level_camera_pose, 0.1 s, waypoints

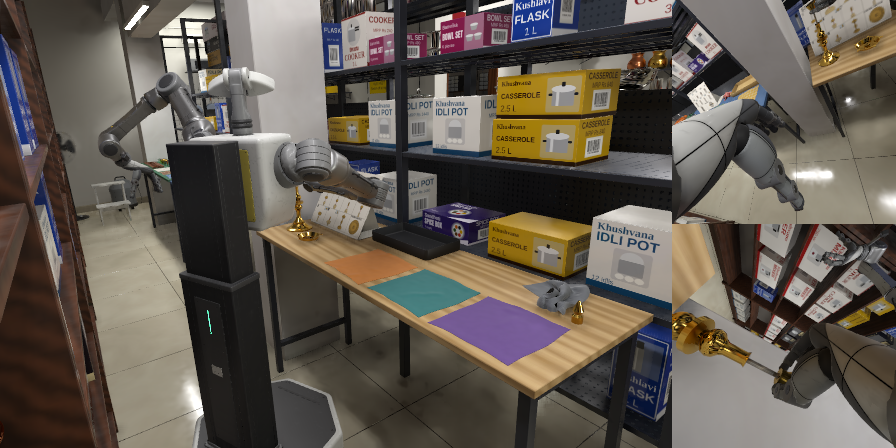R -214 327 1999, -13 11 98, -99 -4 -13, 10, tips 15 31 134, 17 67 135, 7 49 68, -11 46 60. L -812 327 1747, 0 100 0, -55 0 -84, 104, tips 9 10 133, 25 -112 135, 7 -113 135, -11 -113 131. Base. Camera 597, -2 28 96, 100 6 0
R447582750487511598401496487010t500500500i500500500m500500500r500500500 L297582687500600500445500416104t500500500i500500500m500500500r500500500 B500500500

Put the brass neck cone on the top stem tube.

R447582750487511598401496487000t496513497i502488496r500499501
